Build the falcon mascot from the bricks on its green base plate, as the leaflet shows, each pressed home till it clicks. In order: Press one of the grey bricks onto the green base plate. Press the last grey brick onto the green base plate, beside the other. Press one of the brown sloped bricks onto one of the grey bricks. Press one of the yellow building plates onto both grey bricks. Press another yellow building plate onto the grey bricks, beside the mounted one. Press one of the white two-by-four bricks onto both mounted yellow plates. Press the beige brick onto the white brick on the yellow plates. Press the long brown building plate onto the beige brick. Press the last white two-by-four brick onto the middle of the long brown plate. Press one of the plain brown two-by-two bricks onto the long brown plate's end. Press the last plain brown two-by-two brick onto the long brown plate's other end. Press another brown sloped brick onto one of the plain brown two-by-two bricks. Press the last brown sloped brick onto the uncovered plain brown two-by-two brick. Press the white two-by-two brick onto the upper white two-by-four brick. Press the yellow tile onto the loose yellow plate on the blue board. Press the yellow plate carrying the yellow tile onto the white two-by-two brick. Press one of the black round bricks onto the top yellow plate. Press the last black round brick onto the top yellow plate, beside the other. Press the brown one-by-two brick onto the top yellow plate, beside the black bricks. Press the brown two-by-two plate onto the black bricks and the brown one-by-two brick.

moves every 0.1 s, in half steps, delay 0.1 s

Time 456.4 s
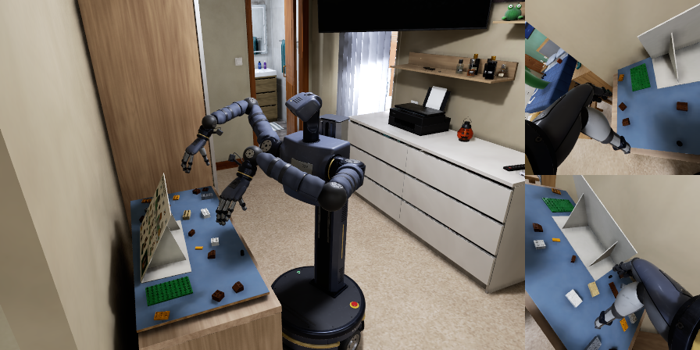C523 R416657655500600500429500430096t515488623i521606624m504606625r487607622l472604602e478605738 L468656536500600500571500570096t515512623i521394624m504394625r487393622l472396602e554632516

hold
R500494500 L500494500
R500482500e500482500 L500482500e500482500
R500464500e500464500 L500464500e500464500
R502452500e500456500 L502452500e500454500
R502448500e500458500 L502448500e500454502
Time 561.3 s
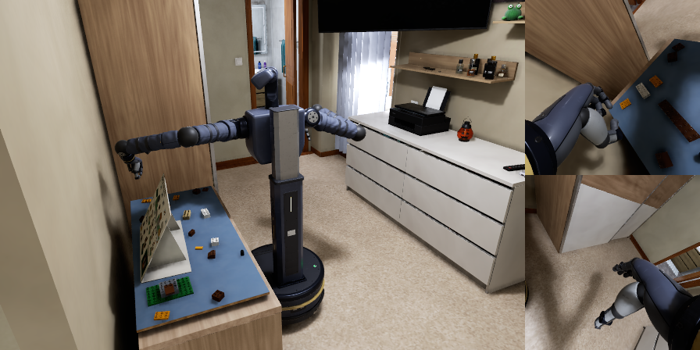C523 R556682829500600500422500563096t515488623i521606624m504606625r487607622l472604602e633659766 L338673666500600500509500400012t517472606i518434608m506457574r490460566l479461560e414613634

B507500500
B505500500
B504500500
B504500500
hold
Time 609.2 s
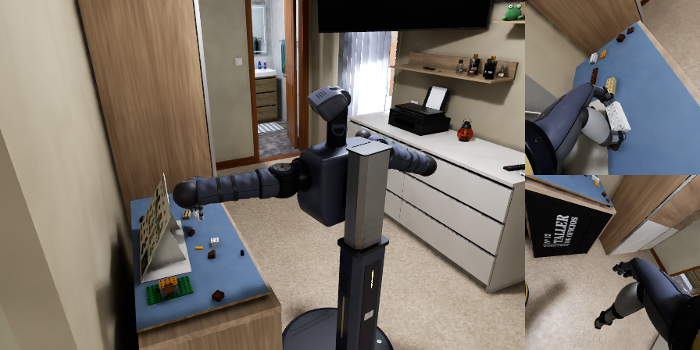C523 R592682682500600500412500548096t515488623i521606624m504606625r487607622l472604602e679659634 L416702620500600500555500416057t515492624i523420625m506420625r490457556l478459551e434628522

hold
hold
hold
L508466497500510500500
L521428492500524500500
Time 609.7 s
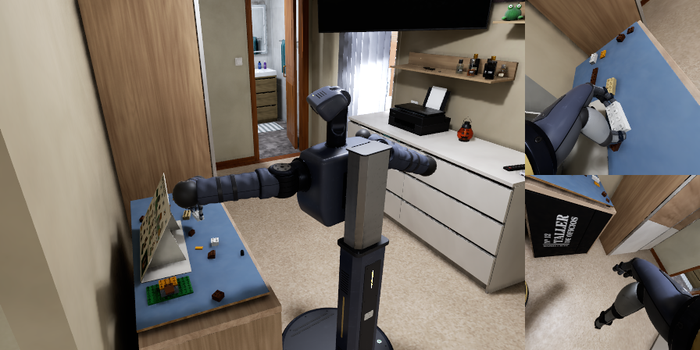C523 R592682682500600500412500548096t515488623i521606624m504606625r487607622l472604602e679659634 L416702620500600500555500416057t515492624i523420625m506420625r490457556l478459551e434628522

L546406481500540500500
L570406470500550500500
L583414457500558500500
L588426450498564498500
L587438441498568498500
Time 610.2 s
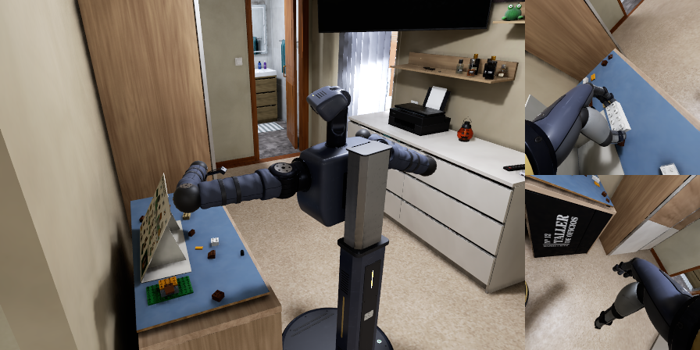C523 R592682682500600500412500548096t515488623i521606624m504606625r487607622l472604602e679659634 L430680613499600500520501402057t515492624i523420625m506420625r490457556l478459551e438627510

L586446435500572498500
L583454427500572498500
L579460420498572498500
L571466409498570498500e529518461
L561470400498570498500e531524461
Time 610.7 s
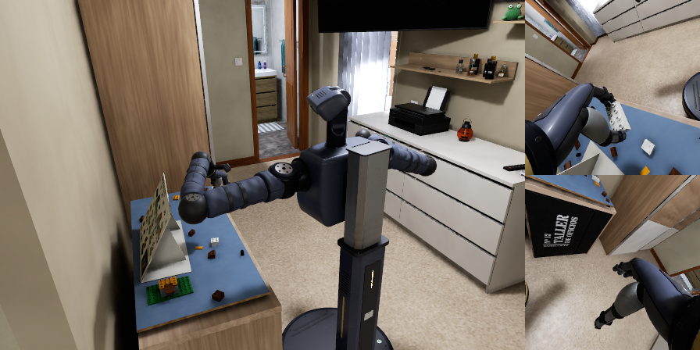C523 R592682682500600500412500548096t515488623i521606624m504606625r487607622l472604602e679659634 L453666595499600501457500410057t515492624i523420625m506420625r490457556l478459551e445629496

L551476389498568498500e537530454
L535482381498564498500e541532456
L514492371496556498500
L491500366496548500500
L465510367496532500500t502457490m500521495
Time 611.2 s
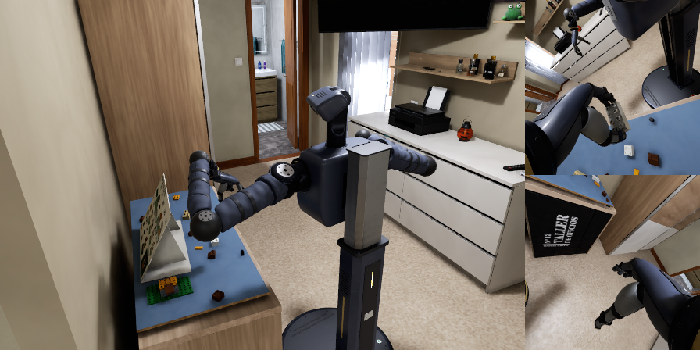C523 R592682682500600500412500548096t515488623i521606624m504606625r487607622l472604602e679659634 L464660565499600501414500450057t515492624i523420625m506420625r490457556l478459551e457638483

L442520371496514498500e575490442
L421530382e564446449
L405538395e540416466
Re500500500 L391546411e507408493
L384554425e476416515
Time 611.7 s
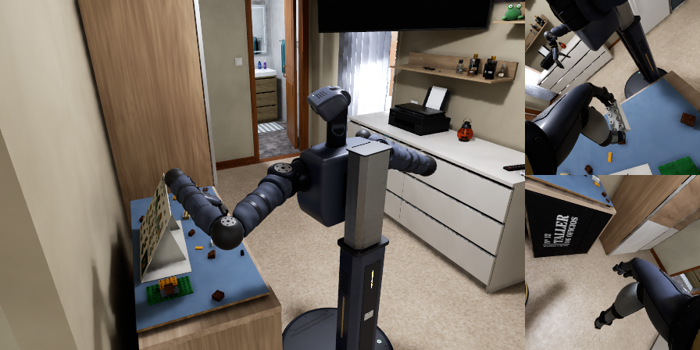C523 R592682682499600500412500548096t515488623i521606624m504606625r487607622l472604602e679659634 L448666533501600501407501463057t514492625i524420625m506419625r490457556l478459551e473632470

L380566436e452452533
L383576447
L392586458
L407592469t504457489m499521494
L432592482
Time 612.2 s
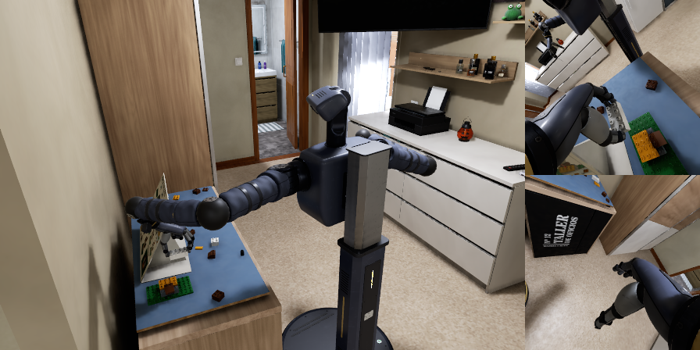C523 R592682682500600500412500548096t515488623i521606624m504606625r487607622l472604602e679659634 L418684517502600501407502463057t514492625i524420625m506419625r490457556l478459551e461622478

L457584491
L479570494
L492552495
L498528498
hold
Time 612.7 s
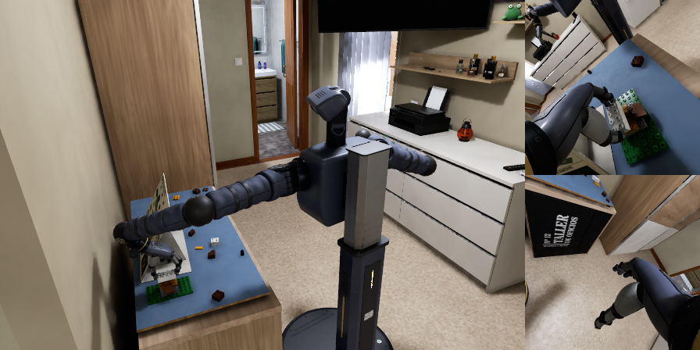C523 R592682682500600500412500548096t515488623i521606624m504606625r487607622l472604602e679659634 L407704514501600500407501463057t514492624i523420625m506419625r490457556l478459551e450626489

hold
Lt505457490
L502500498
L505502494502500502500
L507504491504498500500
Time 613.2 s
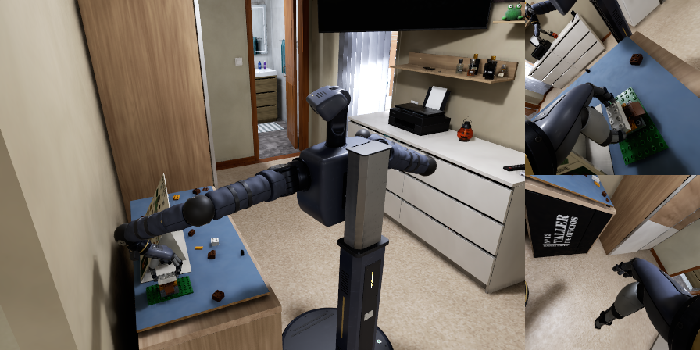C523 R592682682500600500412500548096t515488623i521606624m504606625r487607622l472604602e679659634 L407705514500600500407500463057t515492625i523420625m506420625r490457556l478459551e450626489

L505504491
L503504494
L500504498
L500506500
L500506500
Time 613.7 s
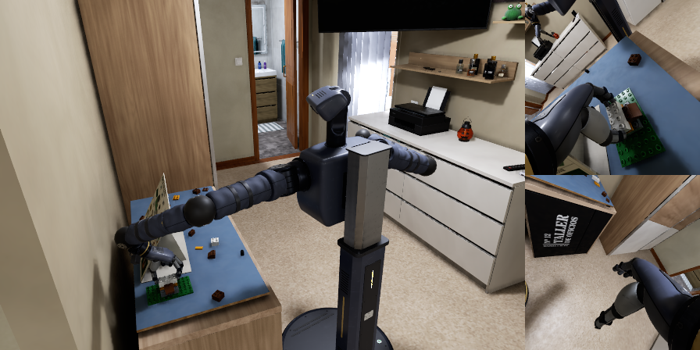C523 R592682682500600500412500548096t515488623i521606624m504606625r487607622l472604602e679658634 L408707513500600502408501462057t516492625i523420625m506420625r490457556l478459551e451626488

L500506500
L500512500
L500520500
L500526500
L498534498500500500500
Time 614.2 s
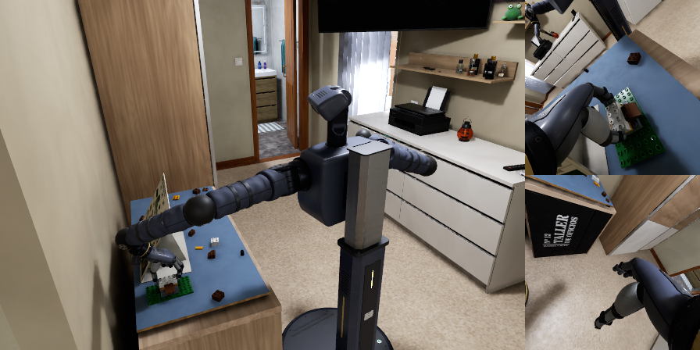C523 R592682683499600500412499548096t515488623i521606624m504606625r487607622l472604602e679658634 L408708513500600502408500462057t515493625i523421625m506420625r490457556l478459551e451626489

L498530500
hold
L496522500
L496512498
L496508500
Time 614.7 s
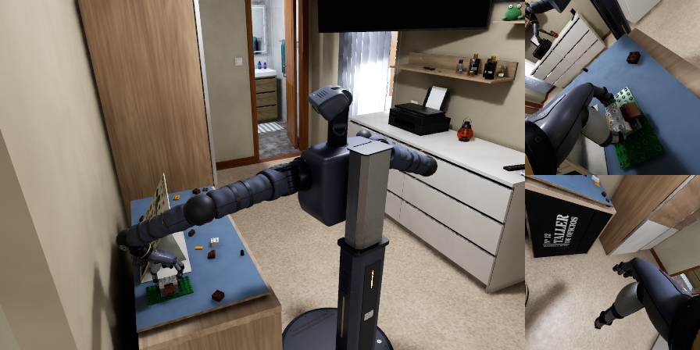C523 R592683683499600500412499548096t515488623i521606624m504606625r487607622l472604602e679659634 L409709513499600502408500462057t515493624i523421625m506421624r490457556l478459551e450626489

L498504500
L498504500
hold
L498504500
hold
Lt502466494i499516497m500515496
L498502500t500488499i500506499m500505499
L498500500t500501500i500499500m500499500
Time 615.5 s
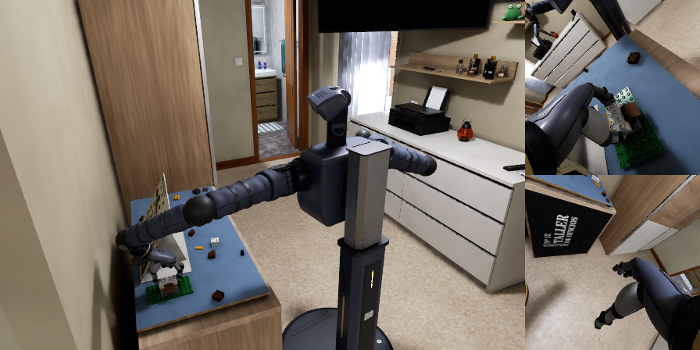C523 R592682682500600500412500548096t515488623i521606624m504606625r487607622l472604602e679658634 L408708513500600502408500462057t515493624i523421625m506421624r490457556l478459551e451626489

L498496500t500502500i500498500m500498500
L500490500t500503500i500497500m500497500
L500478500t500503500i500496500m500496500
L500466500t500506500i500491501m500491501r500502503l500501502
L500454500t500503500i500492500r500501503l501502505
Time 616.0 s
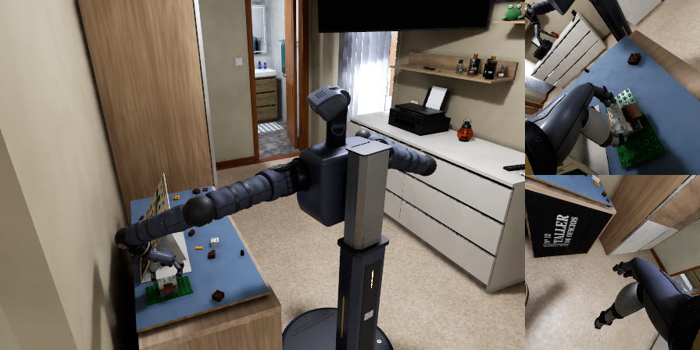C523 R592682682500600500412500548096t515488623i521606624m504606625r487607622l472604602e679658634 L408706513500600502408501462065t515497624i524417625m506417624r490457556l478459551e451625488

L502450500t500499500r500502506l500501504
L502466500m500498500r500501503
L500488500l500500502
Lr500500502
hold
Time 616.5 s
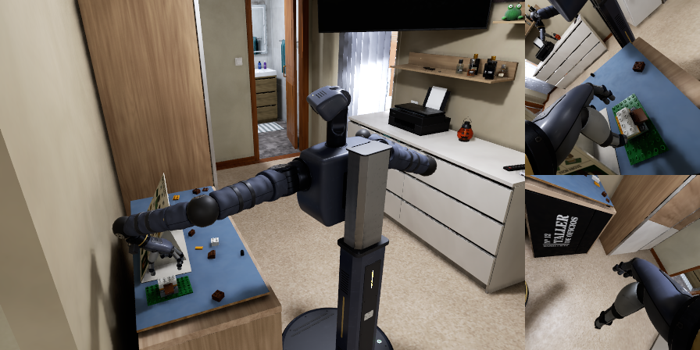C523 R592682682500600500412500548096t515488623i521606624m504606625r487607622l472604602e679658634 L408697513500600502408500462075t515499624i524409625m506409625r490459561l478460556e454624485

Lr500500502l500500502
Lr500500502
Lr500500502e502510496
Ll501500501e503520494
Lr500501501e505524492
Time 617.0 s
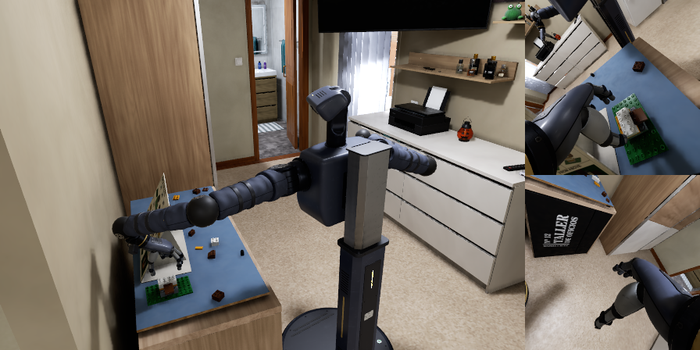C523 R592682682500600500412500548096t515488623i521606624m504606625r487607622l472604602e679659634 L408697513500600502408500462074t515498624i524409625m506409625r490459565l478460558e454625485

Re500502500 Lr500501501e505524494
Ll500501501e504524496
Le506524497
Le502528498
Le504530498
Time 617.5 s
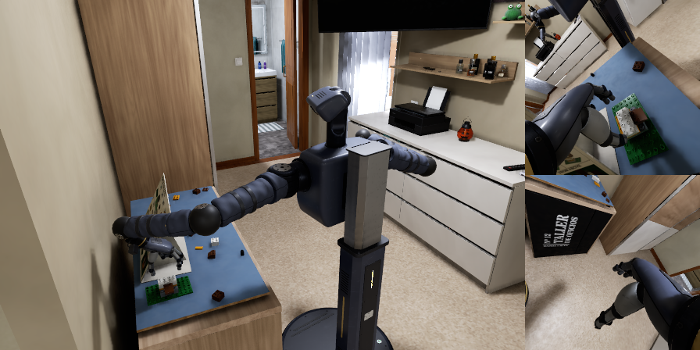C523 R592682682500600500412500548096t515488623i521606624m504606625r487607622l472604602e679659634 L408697513500600502408500462074t515498624i524409625m506409625r490460566l479461560e456631483

Le504530498
Le502528500
Le506532501
Le504530502
hold
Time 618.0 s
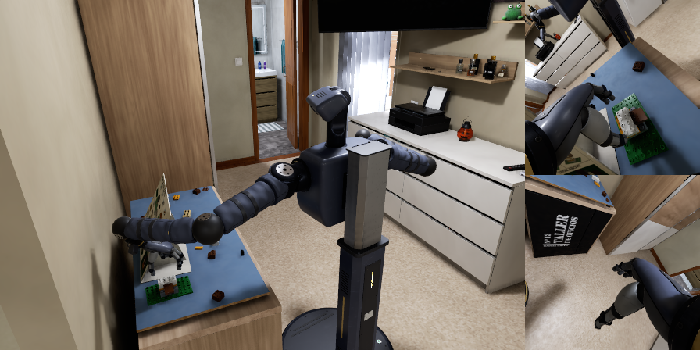C523 R592682682500600500412500548096t515488623i521606624m504606625r487607622l472604602e679659634 L408697513500600502408501462074t515498624i524409625m506409625r490460566l478461560e457639483

L500500500
hold
hold
L506460503t500494500i500506500m500505500e505486492
L513418506e512466483
L531396513t500494500i500506500m500505500e517446476
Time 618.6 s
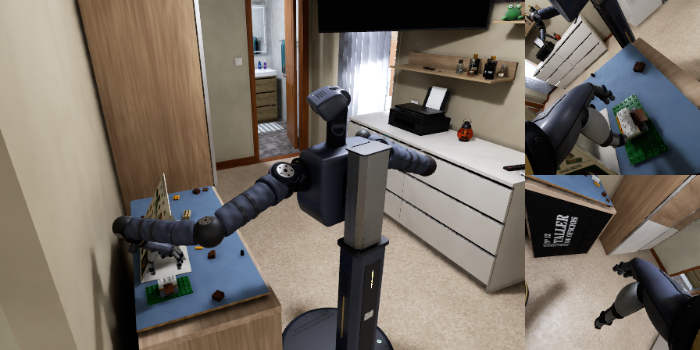C523 R591682682500600500412500548096t515488623i521606624m504606625r487607622l472604602e679659634 L408694513500600502408501462072t515497624i524410625m506410625r490460566l478461560e457640483

L546390521t500495500i500504500m500505500e525436471
Re500500500 L562388535t500494500i500504500m500503499l500500499e529436471
L575390549t500499500i500501500m500501500e533444476
L586398562t500495500i500503500m500503500e532440479
L590408575t499500500i500500501m500501500l501500500e528430487
